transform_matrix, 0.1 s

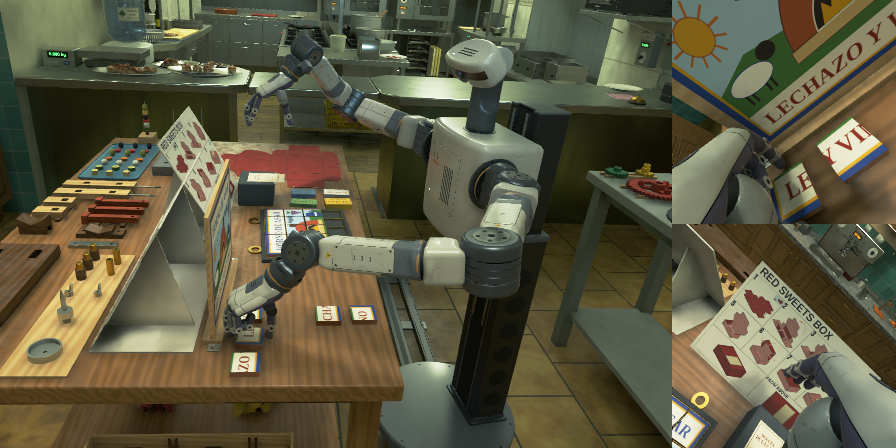R 535 -324 279, 0 0 -100, 100 0 0, 96, tips 15 -12 123, 21 106 124, 4 106 125, -13 107 122, -28 104 102. L 651 309 22, 0 0 -100, -98 18 0, 40, tips 15 -9 124, 15 -85 125, 7 -44 74, -10 -40 66, -21 -40 59. Base. Camera 718 1161 667, -24 -87 -43, -97 23 6
right matrix: 0.000 1.000 -0.001 0.535 1.000 0.000 0.000 -0.324 0.000 -0.001 -1.000 0.279; gripper: 0.096; thumb: 0.015 -0.012 0.123; index: 0.021 0.106 0.124; middle: 0.004 0.106 0.125; ring: -0.013 0.107 0.122; little: -0.028 0.104 0.102
left matrix: -0.178 -0.984 -0.002 0.651 -0.984 0.178 -0.001 0.309 0.001 0.002 -1.000 0.022; gripper: 0.040; thumb: 0.015 -0.009 0.124; index: 0.015 -0.085 0.125; middle: 0.007 -0.044 0.074; ring: -0.010 -0.040 0.066; little: -0.021 -0.040 0.059
base: 0.000 0.000 0.000

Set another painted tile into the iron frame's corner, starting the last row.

right matrix: 0.000 1.000 0.000 0.534 1.000 0.000 0.000 -0.324 0.000 0.000 -1.000 0.279
left matrix: -0.178 -0.984 -0.001 0.651 -0.984 0.178 -0.001 0.309 0.001 0.001 -1.000 0.017; index: 0.015 -0.084 0.125; little: -0.021 -0.040 0.060
